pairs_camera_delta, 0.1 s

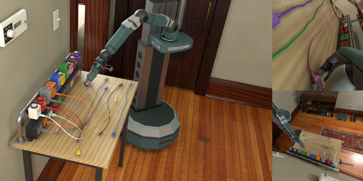R -329 -38 2206, -48 64 60, -36 48 -80, 7, tips 17 30 106, 18 60 108, 6 43 72. Base. Camera 1216, 11 -83 -55

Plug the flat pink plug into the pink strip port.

position x=-2 y=-1 z=-1 rotation rx=+4.0 ry=-14.3 rz=+4.3 grip=-1 thumb thumb_x=+0 thumb_y=+0 thumb_z=+0 index index_x=+0 index_y=-1 index_z=-1 middle middle_x=+0 middle_y=+0 middle_z=+0 | base forward=+0 left=+0 turn_left=+0.0
